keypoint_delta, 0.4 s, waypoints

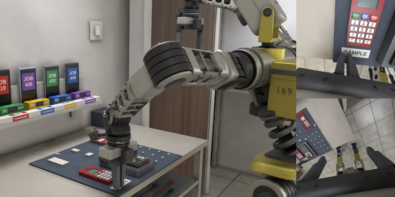R 169 74 1375, 0 100 0, 73 0 68, 110. L -76 444 905, 0 100 0, 64 0 77, 7. Base. Camera 466, 0 20 98, 100 -2 0

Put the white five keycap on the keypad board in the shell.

L503473511498500494500499505
